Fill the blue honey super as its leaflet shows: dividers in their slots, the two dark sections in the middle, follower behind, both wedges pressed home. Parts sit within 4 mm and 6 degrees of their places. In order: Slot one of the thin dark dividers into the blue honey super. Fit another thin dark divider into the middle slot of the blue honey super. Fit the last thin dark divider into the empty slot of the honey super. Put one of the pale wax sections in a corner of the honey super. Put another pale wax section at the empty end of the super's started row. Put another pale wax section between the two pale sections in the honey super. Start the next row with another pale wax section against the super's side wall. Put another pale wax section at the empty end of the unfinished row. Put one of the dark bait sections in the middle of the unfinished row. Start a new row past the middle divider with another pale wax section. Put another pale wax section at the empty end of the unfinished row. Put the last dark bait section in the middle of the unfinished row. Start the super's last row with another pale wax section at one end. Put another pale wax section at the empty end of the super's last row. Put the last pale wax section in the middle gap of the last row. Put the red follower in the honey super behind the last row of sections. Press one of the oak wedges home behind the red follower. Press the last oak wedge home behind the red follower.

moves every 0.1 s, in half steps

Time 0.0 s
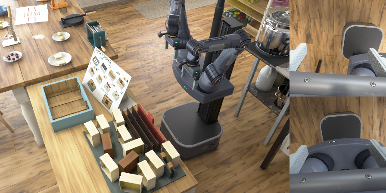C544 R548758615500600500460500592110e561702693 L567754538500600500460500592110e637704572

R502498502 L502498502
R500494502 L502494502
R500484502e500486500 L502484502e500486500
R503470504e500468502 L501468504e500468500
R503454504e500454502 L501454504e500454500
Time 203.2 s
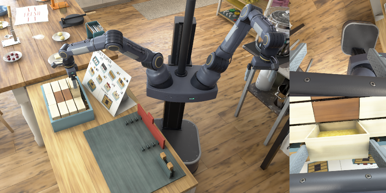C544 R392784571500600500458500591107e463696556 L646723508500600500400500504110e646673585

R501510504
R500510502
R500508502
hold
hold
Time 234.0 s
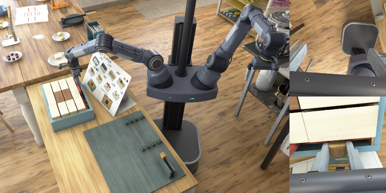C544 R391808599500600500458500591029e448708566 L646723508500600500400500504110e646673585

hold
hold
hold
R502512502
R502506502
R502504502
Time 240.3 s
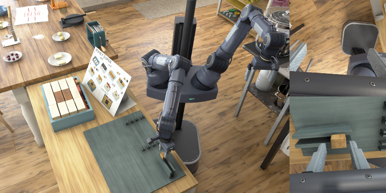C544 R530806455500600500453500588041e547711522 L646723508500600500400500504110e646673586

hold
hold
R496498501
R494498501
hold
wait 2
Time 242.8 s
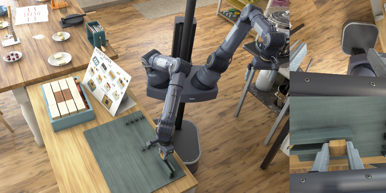C544 R530813456500600501453499588029e548714520 L646723508500600500400500504110e646673586

R498434502
R498404500
R496392503e495456527
R495386505e493456530
R486392513e489456530
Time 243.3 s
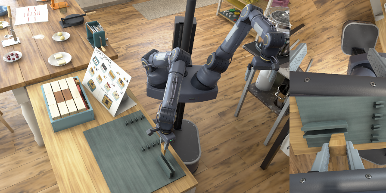C544 R529788456500600500453500588029e547704527 L646723508500600500400500504110e646673586

R459422532
R430458553502502500500
R417484568
R412496573502500502500
R412502573502500502500
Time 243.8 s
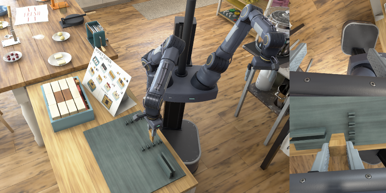C544 R511780471500600501454499589029e540691536 L646723508500600500400500504110e646673586

R410502573502502502500e469472522
R410502573502502502500
R410502573
R410500573504502501500
R410500573504502501500
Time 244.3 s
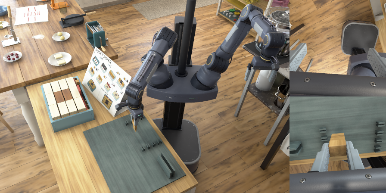C544 R489780489499600503455497589029e530683542 L646723508500600500400500504110e646673586

R410502573
R410502575502500502500
R410502575502502502500e458488514
R410502575503502504500
R413502571
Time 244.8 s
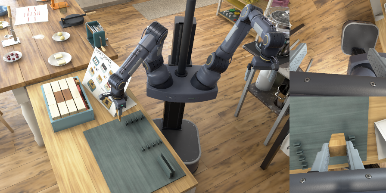C544 R466781508498600505456494589029e518679547 L646723508500600500400500504110e646673586

R410500573502500502500
R412500573502502502500
R412502573502502502500
R413502571502502502500
R412500573
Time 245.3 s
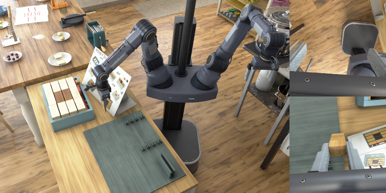C544 R444782526497600507457493590029e504678551 L646723508500600500400500504110e646673586

R412500573502502502500
R410500573502502502500e449514499
R410502573e448518493
R412502573502500502500e445520498
R421502567503500504500e447520500
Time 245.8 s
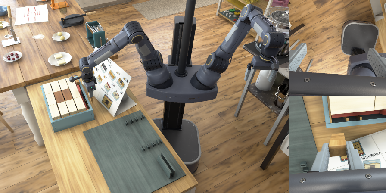C544 R421783545497600509458491590029e490682551 L646723508500600500400500504110e646673585

R428502562
R452510539
R476520523
R492516510
hold
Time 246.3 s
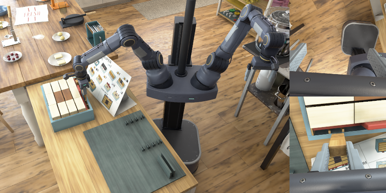C544 R412786552496599509458490590029e481686551 L646723508500600500400500504110e646673585

R500498502
hold
hold
hold
R502498502
R505498503
R505498503
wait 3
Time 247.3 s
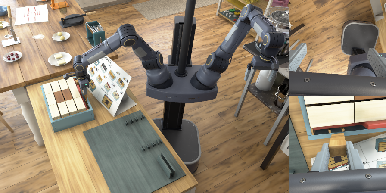C544 R413786552496599509458490590029e482686551 L646723508500600500400500504110e646673585

R500504502
R500508502
R500512502
R502510502
R502510502
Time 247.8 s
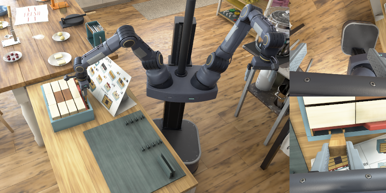C544 R413788552496599509458490590029e481687550 L646723508500600500400500504110e646673585

R500510502500502500500
R501512504
R500510502500500500500
R502510502
R500510502
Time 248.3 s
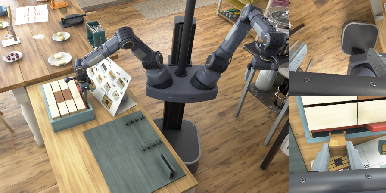C544 R413791552496599510458490590029e480688549 L646723508500600500400500504110e646673585

R500508502
R502506500
R502504500
R500506502496500499500
R499506506493500497500
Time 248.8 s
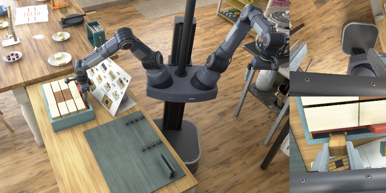C544 R413793552496600508458491590029e479689549 L646723508500600500400500504110e646673585

R499504506
hold
hold
hold
R501500504498500500500
R499510506493500497500
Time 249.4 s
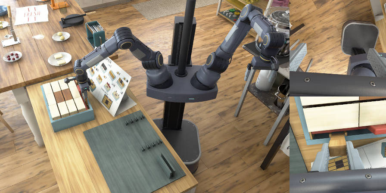C544 R413794552497600506458493590029e477689550 L646723508500600500400500504110e646673585

R498524509489500496500
R498538509491500496500
R499546506493500497500
R498546502
R500542502
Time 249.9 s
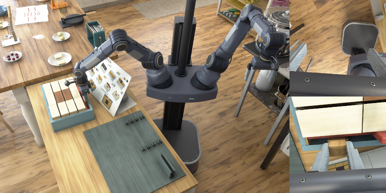C544 R412804553500600500458500591029e471693550 L646723508500600500400500504110e646673585

R500532502
R502522502
R500516502
R502518502
R502520502
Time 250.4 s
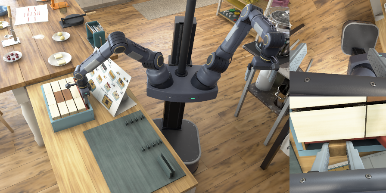C544 R412808553500600500458500591029e468695549 L647723508500600500400500504110e646673585

R502522502
hold
R502518502
R502510502
R502504502
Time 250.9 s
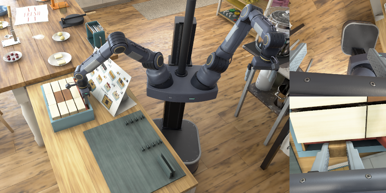C544 R412808553499600500458500591029e468696549 L646723508500600500400500504110e646673585

R502502502
hold
hold
R502498502
R502496502
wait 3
R502498502502500498512
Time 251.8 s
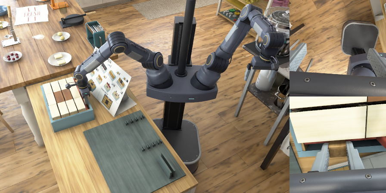C544 R412808553499600500458500591029e469695550 L646722508500600500400500504110e646673585

hold
hold
hold
hold
hold
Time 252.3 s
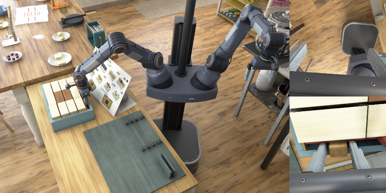C544 R412808553500600500458500591041e469696549 L646723508500600500400500504110e646673585

hold
hold
R500466502e515486503
R500432502e529468515
R507404503e542450529
R516394507498500500540e550442542
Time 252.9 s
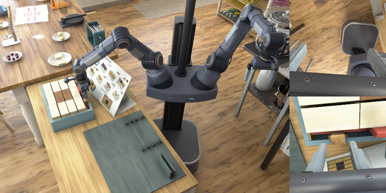C544 R412797553500600500458500591041e474690552 L646722508500600500400500504110e646673585

R541402513500500500540
R565414523500500500540
R576442525500500500540
R576458527500502498540e541450627
R565474523502500498540e512472654
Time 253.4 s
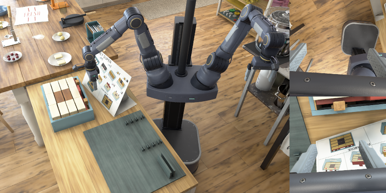C544 R429777558500600500458500591081e489674574 L646723508500600500400500504110e646673585

R548484518502500498535e482496670
R528492511500500500500e474512625
Re488508555
hold
hold
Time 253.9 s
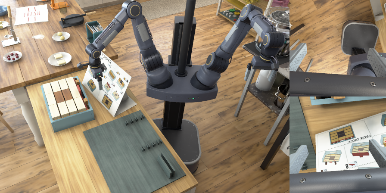C544 R433775560500600500458500591110e486674599 L646723508500600500400500504110e646673585

hold
hold
hold
hold
hold
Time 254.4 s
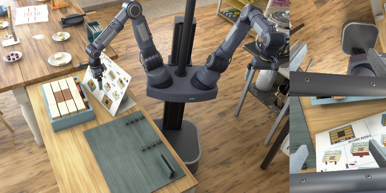C544 R433775560500600500458500591110e486674599 L646723508500600500400500504110e646673585

hold
hold
hold
hold
hold
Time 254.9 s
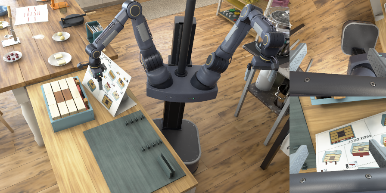C544 R433775560500600500458500591110e486674599 L646723508500600500400500504110e646673585

done
